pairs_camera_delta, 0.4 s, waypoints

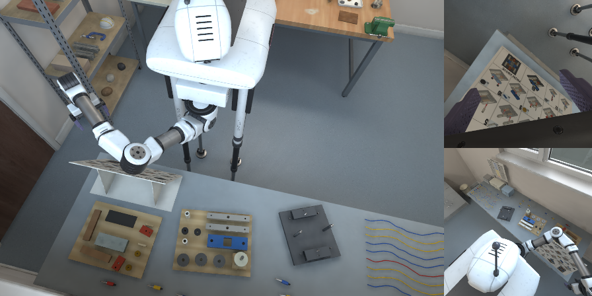R -547 -121 1148, -3 49 87, 76 -56 34, 110. Base. Camera 1284, 3 -49 -87

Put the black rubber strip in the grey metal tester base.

position x=-2 y=+130 z=-73 rotation rx=+0.3 ry=-8.4 rz=-15.1 | base forward=+0 left=+0 turn_left=+0.0
